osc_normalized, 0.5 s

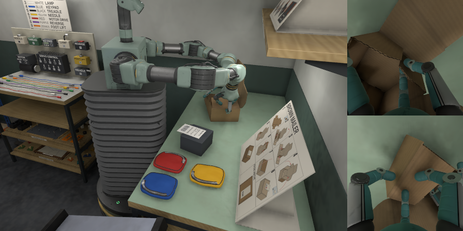R 552 -73 87, 0 35 -94, -2 94 35, 45, tips 0 -30 133, 26 15 131, -26 16 132. L 562 118 48, -7 -1 -100, 26 96 -3, 69, tips 0 5 145, 100 -54 126, -4 -8 146. Base. Camera 283 -1164 645, -1 87 -49, 100 2 1

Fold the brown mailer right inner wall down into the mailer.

[0.000, 0.038, -0.133, -0.221, -0.008, 0.007, 0.27, 0.000, 0.000, 0.000, 0.006, 0.007, 0.010, -0.006, 0.001, 0.006, 0.000, 0.000, 0.000, 0.000, 0.000, 0.000, 0.06, 0.000, 0.000, 0.000, 0.000, 0.000, 0.000, 0.000, 0.000, 0.000, 0.000, 0.000, 0.000]
